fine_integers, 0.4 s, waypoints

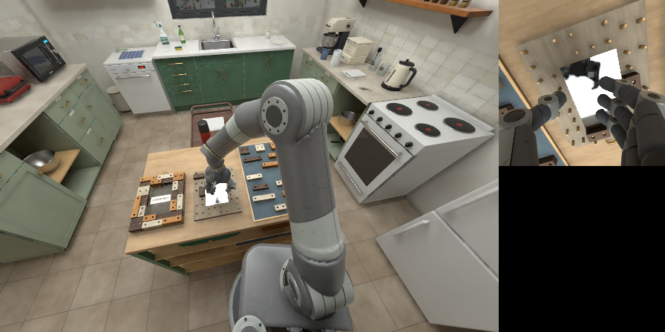R 452 325 85, 1 5 -100, 12 99 5, 49, tips 0 -37 176, 30 35 179, 0 35 179, -30 36 178. Base. Camera 16 161 814, 63 3 -78, 4 -100 0
45175,32520,8546,1962,31231,789,4927,0,-3729,17623,3034,3527,17852,0,3528,17867,-3034,3573,17839,0,0,0

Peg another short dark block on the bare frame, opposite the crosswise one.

43674,16067,8604,8672,30025,630,4957,0,-3750,17616,3034,3585,17843,0,3542,17860,-3034,3587,17832,-2,0,1
